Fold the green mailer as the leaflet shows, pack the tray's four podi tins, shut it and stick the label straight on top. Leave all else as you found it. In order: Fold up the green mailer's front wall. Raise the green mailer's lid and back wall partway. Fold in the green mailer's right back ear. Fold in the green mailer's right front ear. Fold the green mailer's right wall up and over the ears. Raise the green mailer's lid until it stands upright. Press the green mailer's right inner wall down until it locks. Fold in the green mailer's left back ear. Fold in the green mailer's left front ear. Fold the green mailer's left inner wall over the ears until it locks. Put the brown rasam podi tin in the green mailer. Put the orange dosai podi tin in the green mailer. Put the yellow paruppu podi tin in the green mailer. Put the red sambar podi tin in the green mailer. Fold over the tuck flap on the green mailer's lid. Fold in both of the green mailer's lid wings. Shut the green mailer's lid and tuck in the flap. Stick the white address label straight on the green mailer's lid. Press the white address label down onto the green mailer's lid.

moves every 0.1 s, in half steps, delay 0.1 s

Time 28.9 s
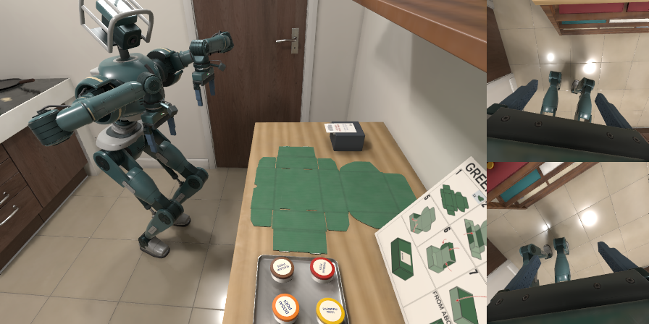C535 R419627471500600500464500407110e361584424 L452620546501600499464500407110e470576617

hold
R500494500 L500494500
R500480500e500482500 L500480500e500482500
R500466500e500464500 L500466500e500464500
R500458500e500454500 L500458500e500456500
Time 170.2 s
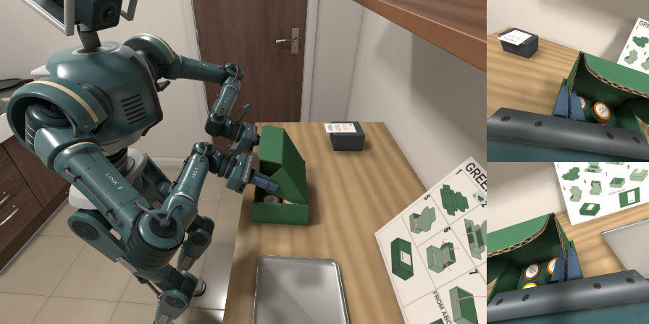C535 R513627400591538484482504402002e453598335 L519626450593537493494495400003e481590527

R483532500495498460500 L487540509499498462500
R486526500498498468500 L491532508500496471500
R490516499499500481500 L497520507500496486500
hold
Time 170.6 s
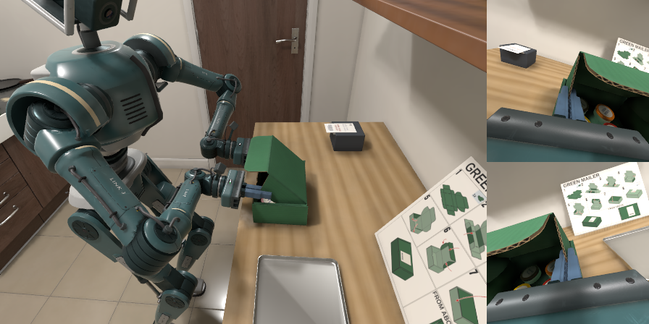C535 R510633400598512484484504401003e450604337 L516632451599511491491494401003e477599524

L503508505501496502500
hold
hold
R500500500500500500500
hold
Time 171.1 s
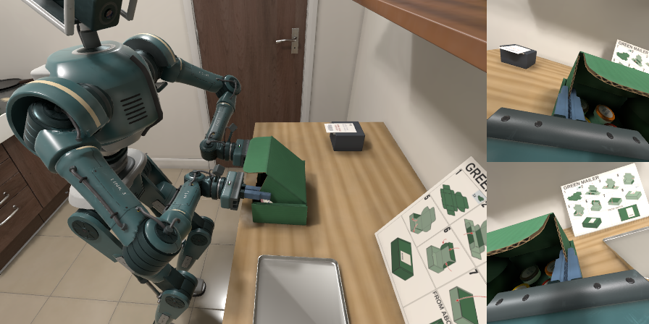C535 R510633400598511484483504401003e449606338 L516633451599510491492494401003e477600523

hold
hold
R499500498502500499517
hold
hold
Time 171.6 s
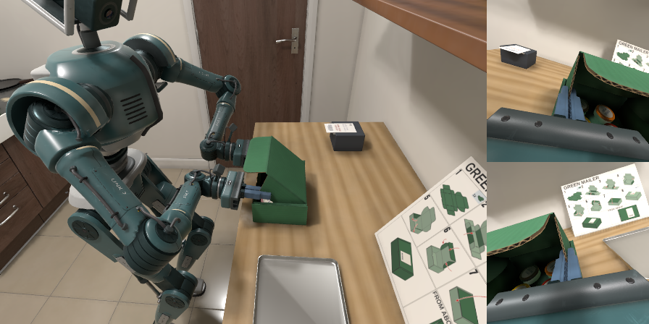C535 R510633400598510483483504402005e449606338 L516633451599510491492494401003e477600523

hold
R498504501
R472500505501498502500
R441494506
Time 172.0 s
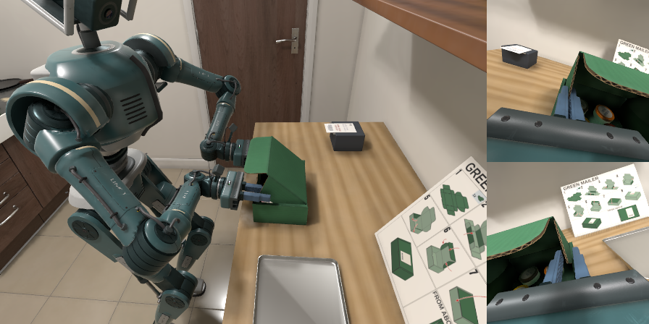C535 R510633400598510484483505402019e449606338 L516633451599510492493494400002e477600523

R439488481496490512500e478482457
R459482446489480527505e470436412
R484476422482470538500e453390380
R500474413479464548505e432362377
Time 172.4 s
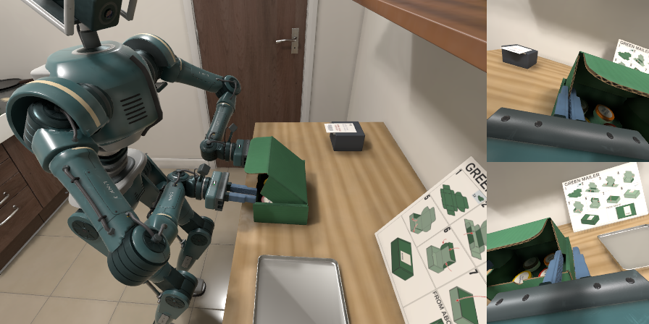C535 R499630396598519491490500400024e444601328 L516633451599510492493494400002e477600523

R511470442479466551500e446368413
R517466479479468551500e480386456
R521466505479468548505
R520466508479470548500
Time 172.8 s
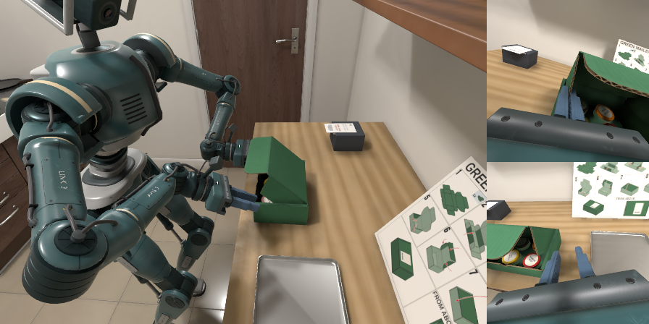C535 R500624384585552509518486403029e435575310 L516633451599510492493494400002e477600523

R520466508479470548505
R520464508477468549500
R520462508477468549500e539434529
R517460508477468552506e548454540
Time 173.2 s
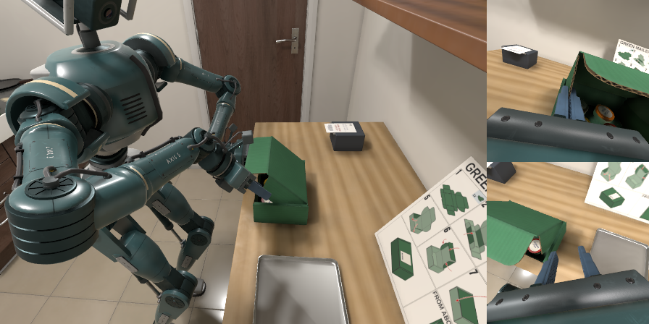C535 R504616386560579515545482413039e440556311 L516633451599510492493494400002e477600523

R517458510475464556500
R517456525476458557509 L501502502
R511466560479450551500
R506482592484444540510
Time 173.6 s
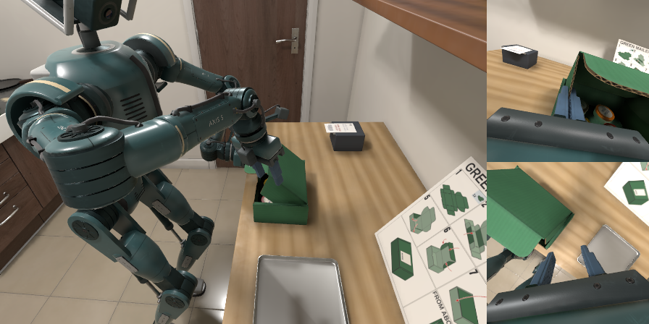C535 R509607389522597510572491431054e452546323 L516633451599510492493495400002e477600523

R504496613491444530500
R502506621496446522509e566506620
R502514621498450518500
R500524611498458518500 L501502502501500502518
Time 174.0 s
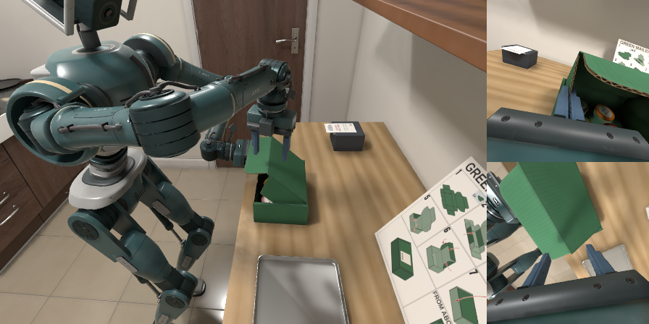C535 R509604411495600505594507465072e469546347 L516633451599510492493495400002e477600523

R497544589501474519500
R494558562502490518500 L493500500
R492558532502498511500 L465496502
R493552512 L442492510499500503497
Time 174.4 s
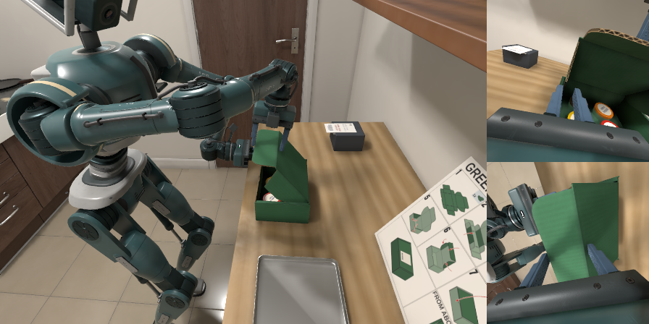C535 R509612430480598502597520486074e476553368 L516633452599511492493495400021e477600524

R497532502 L458488538498502518500
L491484566499506534500
L522480586499508544500
L538482588497508550495
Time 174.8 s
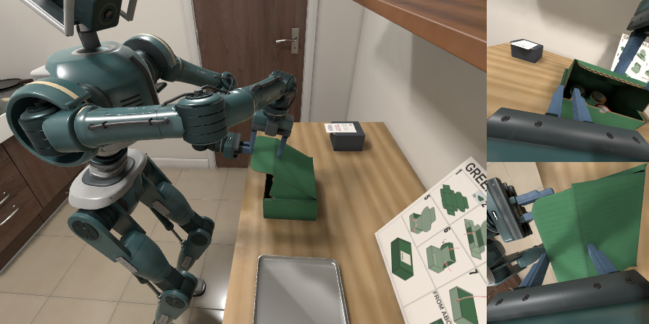C535 R507618432479598503597521486074e476557369 L508631459597523490492493401018e472596534

R502504496 L547486567501506555500e457390582
L550492539504506555500e480410542
L551498519506506556497
L552502506510504558500
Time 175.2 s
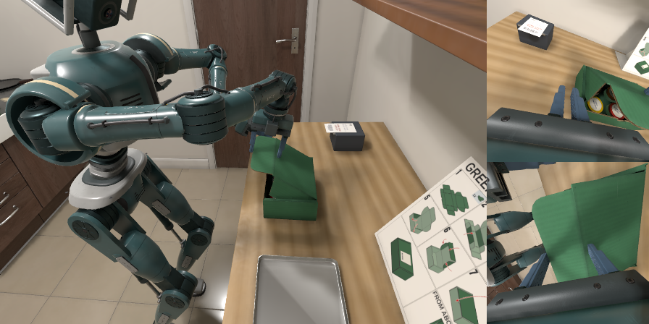C535 R507618432479598503597521486074e477557369 L517628473581558486490491401013e464575552

L553504493511504560500
L557504488514504563500e561480447
L558504490514504568500e568490430
L553502486509506567500e569490420
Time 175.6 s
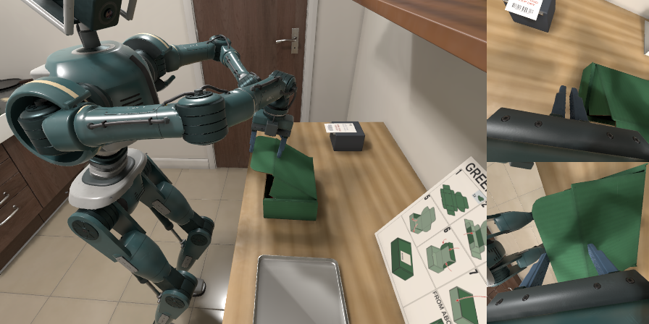C535 R507618432479598503597521486074e477557369 L529628474549587491491495401009e473567545

Re499494498 L553500481502506561503
L549502476491508552491
L550506457464508536500
L547514437441506523500
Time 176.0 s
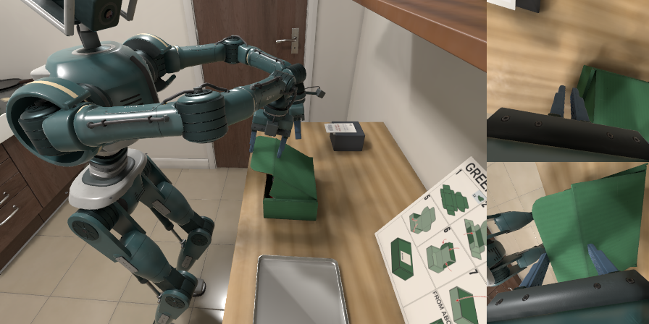C535 R507618432479598503597521486074e476556369 L541628470506599491488492401012e486566528

L545518427430504514500
L535526423429502509500
L514544423444500506500
L495560421457500505500
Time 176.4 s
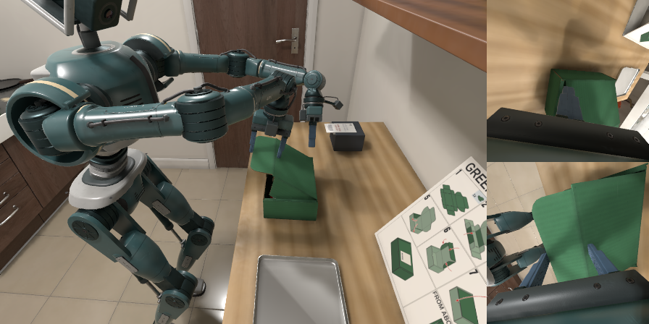C535 R507618432479598503597521486074e476556369 L549632455491585447488447416000e488578519

L486564422468498502500
L482562430473498503500
L465564449484500506500e489542483
L462564475496502505500
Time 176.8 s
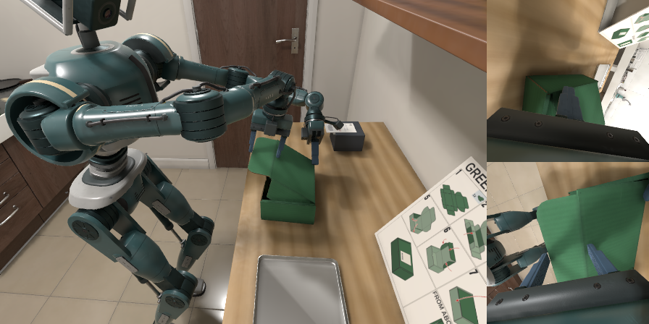C535 R507618432479598503597521486072e477556369 L548639439490566425490425435000e487589511

L467562493505502504500
hold
hold
hold
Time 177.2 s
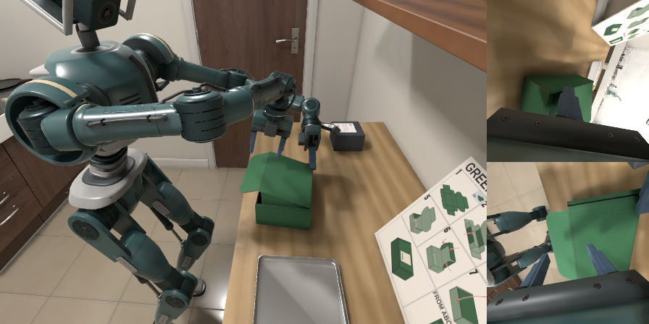C535 R507619432479598503597521486072e477556369 L546639436491560421490420440000e486592513

hold
hold
R506502498
R508502497
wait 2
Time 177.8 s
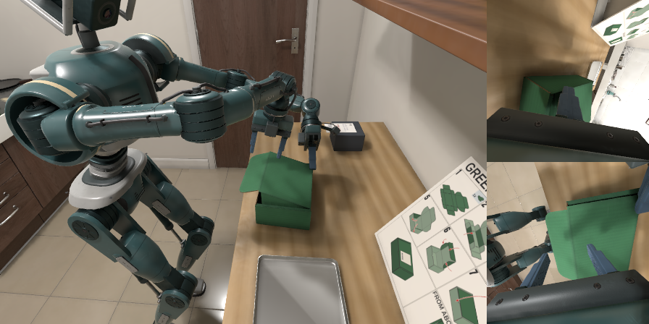C535 R508618432479598503597521486072e476556369 L546639436491560421490420441000e486592513

R504502499
hold
L480550499511504505500
L487536499507502503500
L493520500506502501500
L500506500503502501500
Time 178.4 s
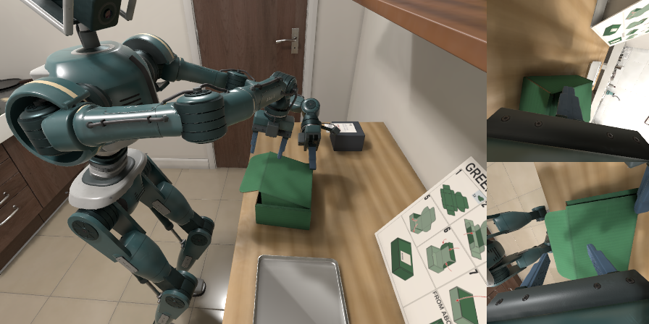C535 R508619432479598503597521486072e476556369 L546639436492559420490420441000e486592513

L506496498
L516492494507508500500
L524500489510512501500
L526514485510514501500
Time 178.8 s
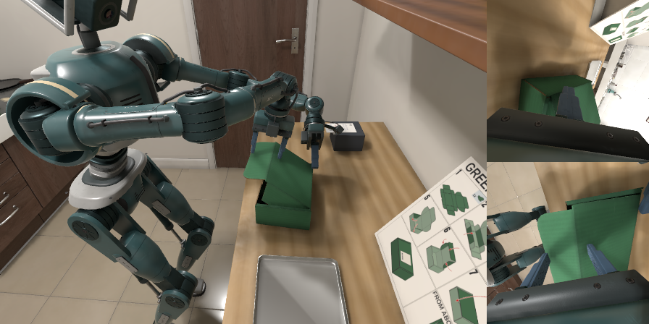C535 R508619432479598503597521486072e476556369 L548638435488561422488421440000e487591510

R500502500 L517526486508512502500
L504532488
L496534491
L493534493
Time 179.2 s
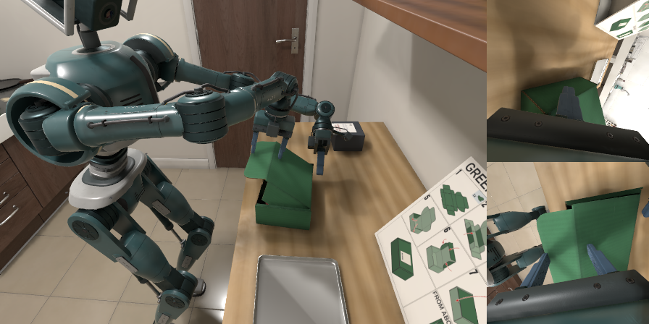C535 R508619431479598503597521486072e476556369 L551643432482564425485423438000e491588494

L493526493
hold
hold
hold
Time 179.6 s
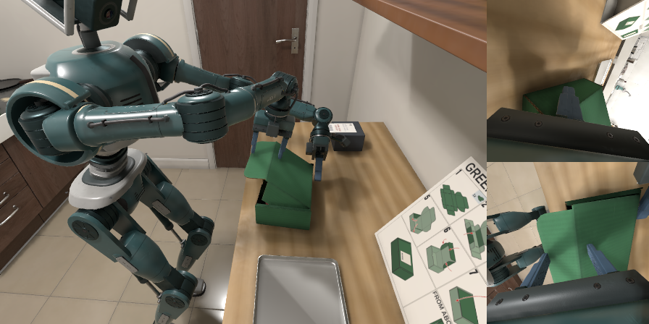C535 R508619432479598503597521486072e476556369 L550647431482564425485423438000e490591492

R508510494500510500507 L497500499
R514518493501518497503 L494500499500502500500
R514522493496514483500 L493502500
R508518494493506468492 L493500500500502500500
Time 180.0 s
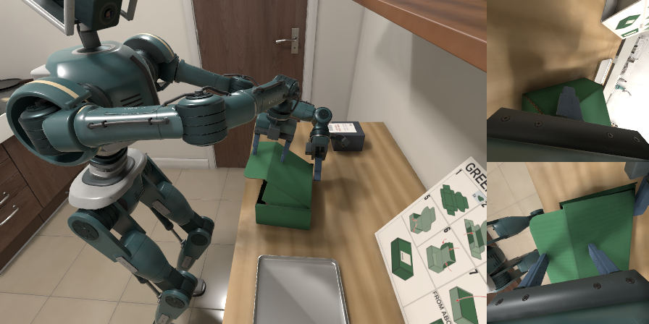C535 R510621431481598505596519478075e476557368 L549647431482564426485423438000e490591493

R506514498490502461500 L493500500
R509512499489502459492
R511512498489500459500 L500502500
R512508497491500458491
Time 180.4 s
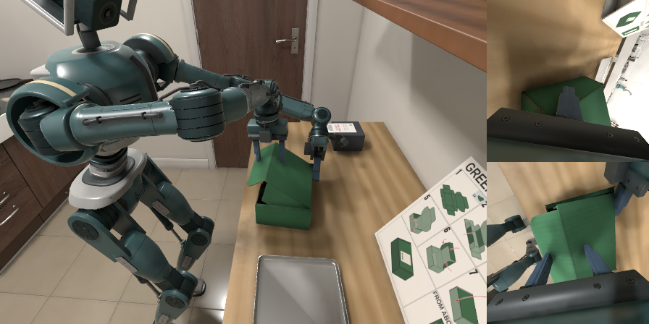C535 R512624430510599497596490476061e476553365 L548647431482564426484423438000e490591495

R515506497491500458500e498472511
R515506497489500459491e498472518
R515506497489500459500e500478524
R515506497488500457490
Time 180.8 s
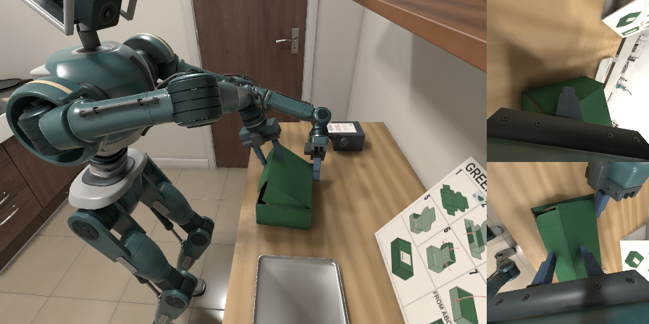C535 R514625429539592491589460478046e475547367 L548647431482564426484423438000e490591494

R513504498488500457500
R512504499490500461500
R509504499495500475500
hold
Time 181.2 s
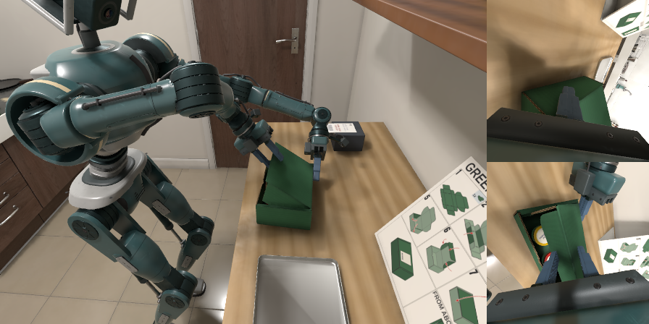C535 R516626429563576485574435482037e475545373 L548647431482564426484423438000e490591494

hold
hold
R502510499498502497500
R497520499497500492500
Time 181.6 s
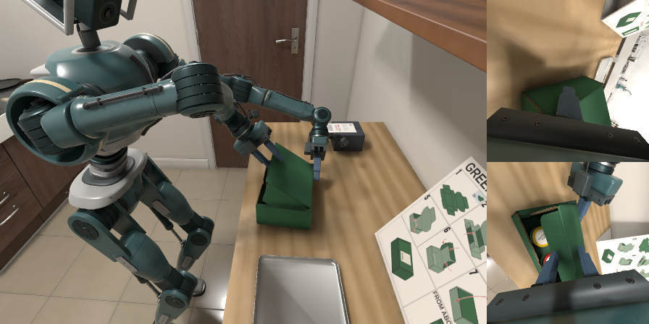C535 R516626429565575485572433482037e475545374 L548647431482564426484423438000e490591494

R493528500
R491530501498500497504
R489526502501502504500
R487522502502502513509
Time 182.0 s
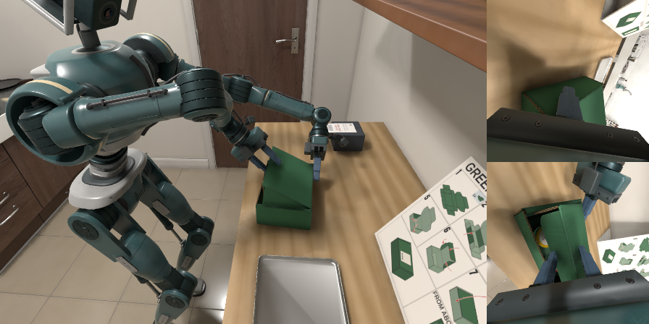C535 R514631430568572484570431483043e476549376 L548647431482564426484423438000e490591494

R482516502505500525500e499500488
R481510503506500534512
R477508506510500537500
R476514507508500533504
